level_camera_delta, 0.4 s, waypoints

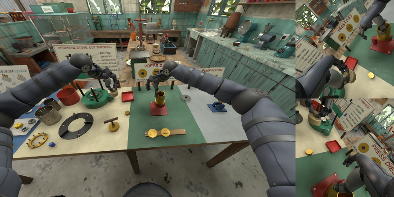R 31 406 509, 0 100 0, -61 0 79, 65, tips 24 4 124, 23 84 125, 7 85 126, -10 40 66, -21 39 59. L -202 352 463, 0 100 0, -36 0 -93, 9, tips 16 -34 124, 24 -58 125, 6 -60 125, -10 -43 56, -22 -42 51. Base. Camera 565, 0 68 74, 100 0 0

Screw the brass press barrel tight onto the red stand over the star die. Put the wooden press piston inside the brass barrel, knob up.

R529501524500490500490t489509500i501501500m500501500l500499500 L502501501500500500491t501485495i498506498m499509496r499500500l501502502 B500500500
